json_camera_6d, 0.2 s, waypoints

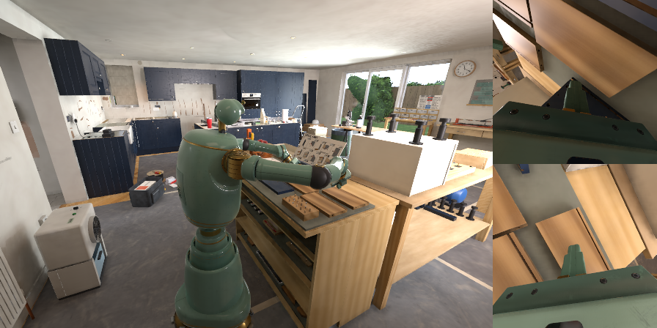R 520 125 1152, 34 57 74, 88 -47 -5, 0. L 356 73 1350, 65 76 8, -39 24 89, 0. Base. Camera 1431, -1 -95 -32
{"right": {"position": [0.520, 0.125, 1.152], "rotation": [-0.324, -0.671, 0.667, 0.881, -0.471, -0.046], "gripper": 0.000}, "left": {"position": [0.356, 0.073, 1.350], "rotation": [-0.656, 0.607, -0.448, -0.386, 0.241, 0.891], "gripper": 0.000}, "base": [0.000, 0.000, 0.000]}

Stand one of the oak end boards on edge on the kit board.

{"right": {"position": [0.519, 0.124, 1.153], "rotation": [-0.324, -0.671, 0.667, 0.881, -0.471, -0.046], "gripper": 0.000}, "left": {"position": [0.356, 0.072, 1.351], "rotation": [-0.656, 0.607, -0.449, -0.386, 0.241, 0.890], "gripper": 0.000}, "base": [0.000, -0.005, 0.000]}
